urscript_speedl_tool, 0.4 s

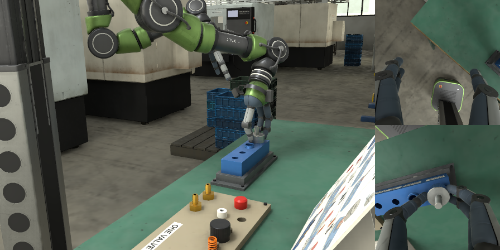R 184 315 1031, -1 100 1, 64 0 76, 34, tips 0 -25 144, 12 25 146, -12 26 146. L 122 178 1345, 37 93 7, 9 4 -100, 126, tips 0 75 145, 12 -74 147, -12 -74 147. Base. Camera 397, -1 26 97, 100 3 0

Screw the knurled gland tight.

speedl(in_tool([0.001, -0.001, 0.009, 0.00, 0.00, 0.00]), a=5) # right
rq_move(217) # right
set_thumb([0.000, 0.000, 0.000]) # right
set_index([0.000, 0.000, 0.000]) # right
set_middle([0.000, 0.000, 0.000]) # right
speedl(in_tool([-0.001, 0.000, -0.001, 0.00, 0.00, 0.00]), a=5) # left
rq_move(0) # left
set_thumb([0.000, 0.000, 0.000]) # left
set_index([0.000, 0.000, 0.000]) # left
set_middle([0.000, 0.000, 0.000]) # left
set_base([0.000, 0.000, 0.000])
